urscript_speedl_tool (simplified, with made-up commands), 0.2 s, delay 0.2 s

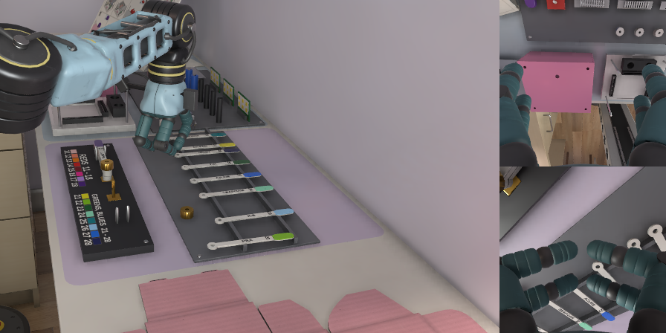R -114 395 855, -1 100 0, 30 1 95, 7, tips 19 -12 109, 19 11 109, -19 11 109, -19 -12 109. L -258 193 1292, 0 100 0, 38 0 -92, 112, tips 19 66 131, 19 -66 131, -19 -66 131, -19 66 131. Base. Camera 1216, 3 43 90, 100 -8 0

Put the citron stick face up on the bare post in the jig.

right: speedl(in_tool([-0.058, 0.082, 0.061, 0.02, -0.02, -0.63]), a=5)
right: rq_move(239)
right: set_thumb([0.000, 0.000, 0.000])
right: set_index([0.000, 0.000, 0.000])
right: set_middle([0.000, 0.000, 0.000])
right: set_ring([0.000, 0.000, 0.000])
left: speedl(in_tool([0.000, -0.002, 0.000, 0.00, 0.00, 0.00]), a=5)
left: rq_move(0)
left: set_thumb([0.000, 0.000, 0.000])
left: set_index([0.000, 0.000, 0.000])
left: set_middle([0.000, 0.000, 0.000])
left: set_ring([0.000, 0.000, 0.000])
set_base([0.000, 0.000, 0.00])
